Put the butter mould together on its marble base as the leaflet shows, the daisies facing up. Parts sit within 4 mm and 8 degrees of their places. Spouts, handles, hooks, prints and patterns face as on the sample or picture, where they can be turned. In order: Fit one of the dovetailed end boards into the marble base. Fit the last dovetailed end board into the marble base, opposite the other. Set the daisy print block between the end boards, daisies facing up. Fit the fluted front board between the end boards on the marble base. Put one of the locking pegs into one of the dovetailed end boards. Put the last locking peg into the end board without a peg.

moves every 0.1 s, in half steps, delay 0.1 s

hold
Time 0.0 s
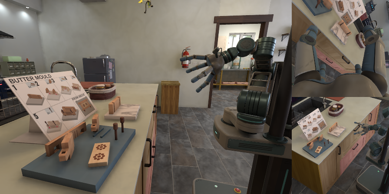C514 R557518441415550519512485598160t500407658i593500658m500593658r407500658e660514455

Re494498506
Re485496514
hold
hold
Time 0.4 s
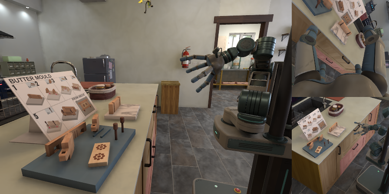C514 R557518441415550518512485598160t500407658i593500658m500593658r407500658e659514457

hold
hold
B500500505
B500500513
B500500523
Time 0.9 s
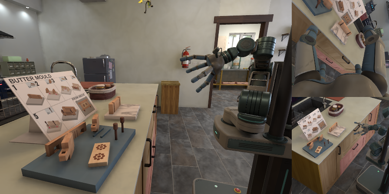C514 R557518440415550518512485598160t500407658i593500658m500593658r407500658e658513457

B500500531
B500500539
B500500546
R501500498 B500500553
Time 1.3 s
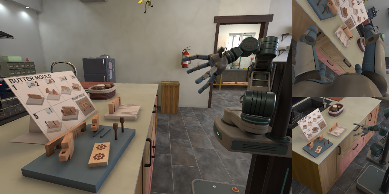C514 R558518431414550509501485599160t500407658i593500658m500593658r407500658e657513459

B500500559
B500500564
B500500569
B500500573
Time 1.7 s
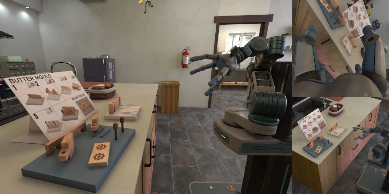C514 R564518415414550493483485597160t500407658i593500658m500593658r407500658e655513461

B500500577
B500500579
B500500580
B500500580
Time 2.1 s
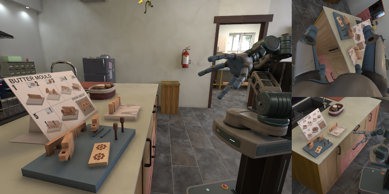C514 R574518396418550472460485590160t500407658i593500658m500593658r407500658e652513463

B500500580
B500500579
B500500577
B500500573
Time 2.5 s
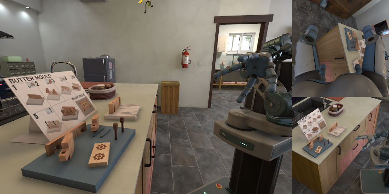C514 R589518380427550453439485578160t500407658i593500658m500593658r407500658e649513464

B500500568
B500500563
B500500558
B500500551
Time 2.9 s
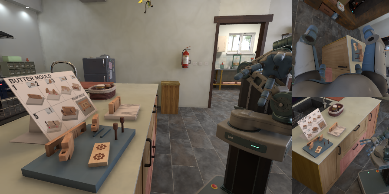C514 R605518370438550439424485564160t500407658i593500658m500593658r407500658e646513464

B500500544
B500500536
B500500529
B500500520
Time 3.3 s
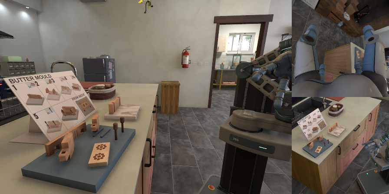C514 R615518365447550431417485553160t500407658i593500658m500593658r407500658e644513464

R498500501 B500500512
B501500503
B503500493
B507500483
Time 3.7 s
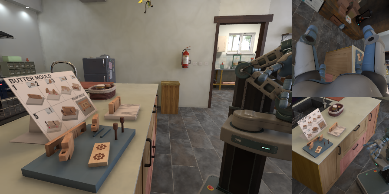C514 R618518365449550430415485551160t500407658i593500658m500593658r407500658e643513464

B513500473
B518499464
R496500499 B522499455
B525499448
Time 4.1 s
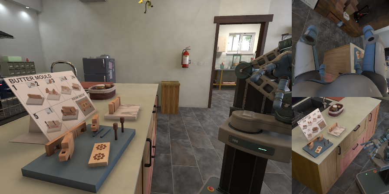C514 R606518363443550435420485559160t500407658i593500658m500593658r407500658e640513458

R498500499 B529498442
B532498435
B535498431
B537497427
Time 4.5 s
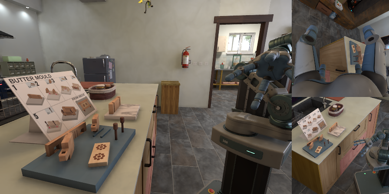C514 R580518362431550447433485572160t500407658i593500658m500593658r407500658e632514449

B538497424
R498500501 B538497424
B539497424
B538497424
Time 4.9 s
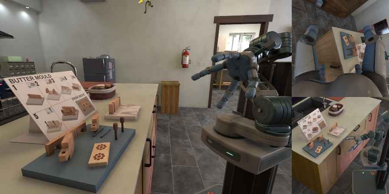C514 R549518369421550465452485586160t500407658i593500658m500593658r407500658e620514441

B537497426
B535497430
B533497435
B531498441
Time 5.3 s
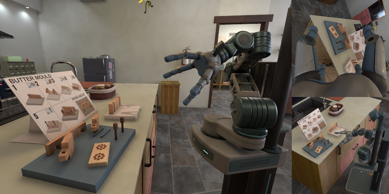C514 R521518382415550484473485595160t500407658i593500658m500593658r407500658e607514436

B527498448
B523498455
B519499462
B515499472
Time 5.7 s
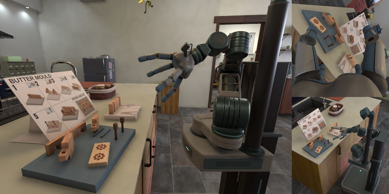C514 R504518394413550498489485598160t500407658i593500658m500593658r407500658e598514434

R502500499 B510499480
B505499489
hold
hold
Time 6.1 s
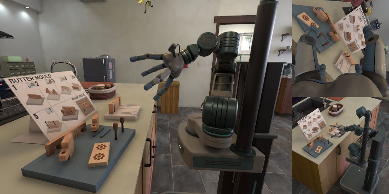C514 R499518398413550502493485599160t500407658i593500658m500593658r407500658e595514434

hold
R498500499
hold
hold
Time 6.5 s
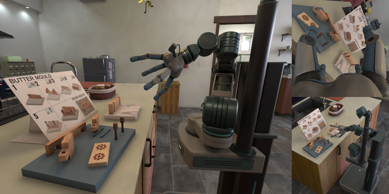C514 R499518398413550502493485599160t500407658i593500658m500593658r407500658e595513434

hold
Ri502500499r498500499 B500500500
Ri510500495r490500495
Ri519500490r481500490
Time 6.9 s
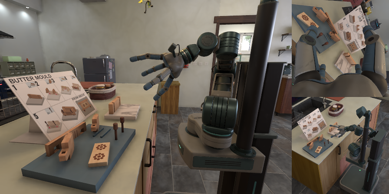C514 R499518398413550502494485599160t500407658i594500657m500593658r406500657e595513434

Ri519500490r481500490
Ri519500487r481500487
Ri514500490r486500490
hold
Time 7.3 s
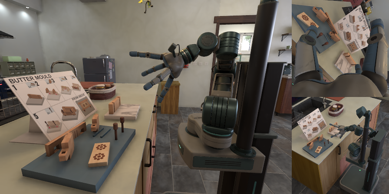C514 R499518398413550502494485599160t500407658i616500645m500593658r384500645e595513434

Ri506500495r494500495
hold
R490500499502498499500t500512500m500488500
R473502498506496495500e493494481
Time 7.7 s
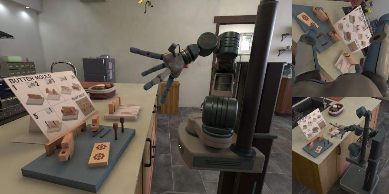C514 R499518398413550502493485599160t500407658i623500639m500593658r377500639e595513433

R453504496516492488500t500511499m500489499e480480469
R437508495530482476500t500510499m500490499e451458462
R428512495541474469500t500511500m500489500
R428514497542470467500t500513500m500488500
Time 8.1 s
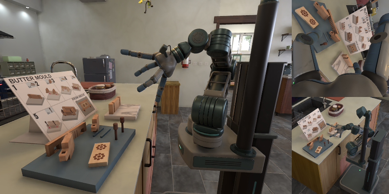C514 R488519397420560503482470594135t500424657i624500638m500578657r376500638e586505426

R432516498540466466500t500513500m500488500
R432520498538464466500t500512500m500488500
R431524500536462465500t500512500m500488500
R434528498534460464500t500512500m500488500
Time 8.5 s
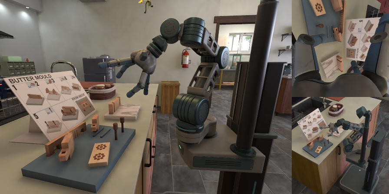C514 R474524397437578506450454573105t500439657i624500638m500564658r376500638e569492418

R435530501530460463500t500512500m500488500
R437532502528458465500t500512500m500488500
R439536502526456464500t500512500m500488500
R441538503521454465500t500512500m500488500
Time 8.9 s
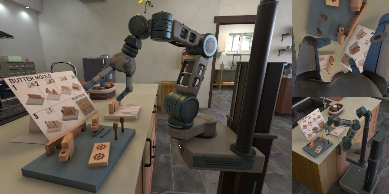C514 R460531397459591509419459543076t500454657i624500638m500550658r376500638e549483410

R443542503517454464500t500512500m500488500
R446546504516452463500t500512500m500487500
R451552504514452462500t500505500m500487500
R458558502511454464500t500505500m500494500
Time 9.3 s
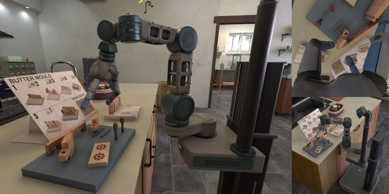C514 R449541398482598511402481507047t500469658i624500638m500535658r376500638e525481404

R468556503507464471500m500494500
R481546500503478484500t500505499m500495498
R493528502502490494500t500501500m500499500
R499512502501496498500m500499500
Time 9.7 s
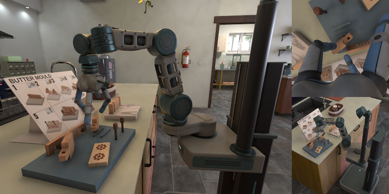C514 R444552398498599513401500484035t500473657i624500638m500528657r376500638e513484402

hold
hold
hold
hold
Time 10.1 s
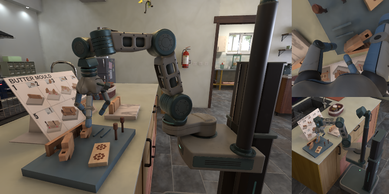C514 R444553399498599514401500483036t500473657i624500638m500528657r376500638e513484402

hold
R500500500
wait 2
R495494488496500501500t500502499m500497499
R491488474490502499500t500505498i498500502m500492497r502500502
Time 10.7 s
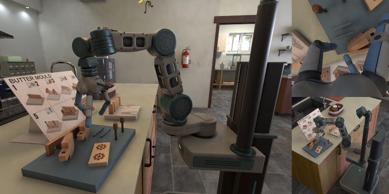C514 R443552398498599512401500483035t500473657i624500638m500527657r376500638e513484402

R489484467486502498500t500502499i500500499m500497499r500500499
R487484467484504497500t500503499i498500501m500495498r502500501
R487484467482504499500t500505498i495500504m500492497r505500504
R488488465482502499500t500499501i501500499m500501501r499500499
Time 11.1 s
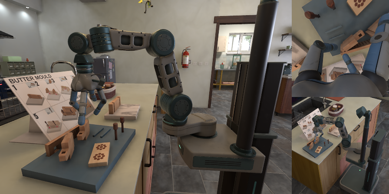C514 R441550391499600504401500485026t500477656i622500639m500522655r378500639e512484403

R490494465482502499500t500501500i499500501m500498500r501500501
R489500467480504498500t500496502i503500497m500507503r497500497
R490506470480504498500r498500498
R496516480482502497500
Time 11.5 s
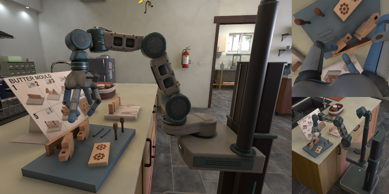C514 R438548383500600490401499488028t500476657i623500639m500523657r377500639e502487409

R501526484485500495500e484506524
R501522490e498498514
Re502498507
R500502500498500501500
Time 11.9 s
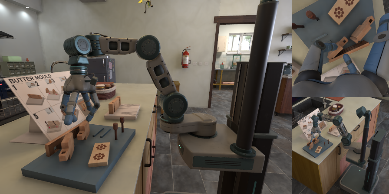C514 R438552380502599484401500488031t500475657i624500638m500525657r376500638e500487412

hold
hold
hold
hold
hold
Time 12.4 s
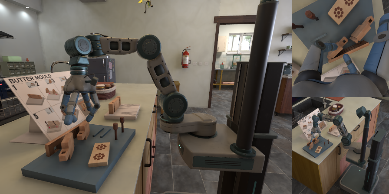C514 R438552380501599483401499488031t500475657i624500638m500525657r376500638e501487412

hold
R500518500
R500536500
R502542501501500498500
R501538502
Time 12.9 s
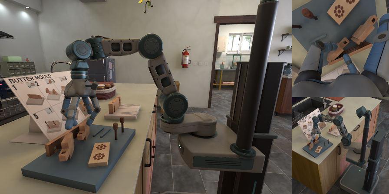C514 R438558380502599483401500488031t500475657i624500638m500525657r376500638e503486411

R499522502
R500506500
hold
hold
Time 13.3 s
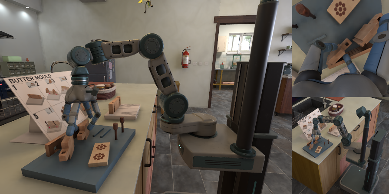C514 R438561380502599483401500488031t500475657i624500638m500525657r376500638e503486410

R500500500t500504500m500495500
hold
Rt500504500
Rt500504500m500495500
Rt500504500m500495500
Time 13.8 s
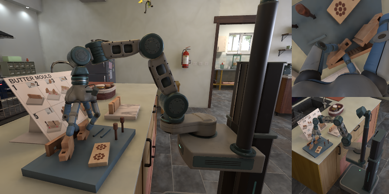C514 R438561380502599483401500488023t500479657i624500638m500521657r376500638e503486410

Rt500504500m500495500
Rm500495500
Rt500506497i500500501m500489495r502500502
Rt500514492i497500503m500478487r505500504
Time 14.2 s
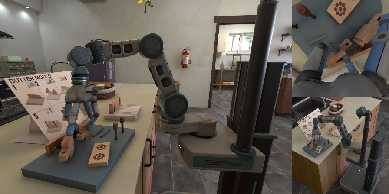C514 R438561380502599483401500488016t500482658i624500638m500517658r376500638e503486410

Rt500520487i493500506m500470479r507500506
R500490500t500519488m500471480r507500505
R500472500499500502500t500519489i493500505m500471480r507500505
R503450511503498505500i493500505r507500505
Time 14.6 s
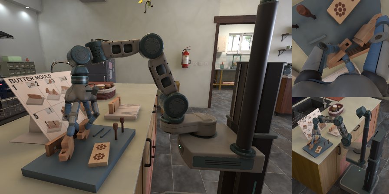C514 R438558380502599483401500488013t500484656i617500644m500516657r384500644e504486411

R508430528505492512500i493500505r507500505
R515422546508484521500i493500505r507500505
R522424565513474531500i493500505m500470480r507500504
R527432577519468535500i493500504r507500504e615482493
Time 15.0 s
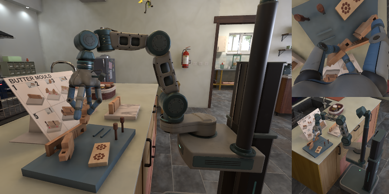C514 R440543390488599488404486476013t500484656i609500649m500516657r392500650e517482413

R530440587522466532500t500518490i493500504r507500504e607492491
R528450594523466526500i492500504e588498493
R528456599523466520500i493500504r505500503
R528464601523466515500i494500503r505500503
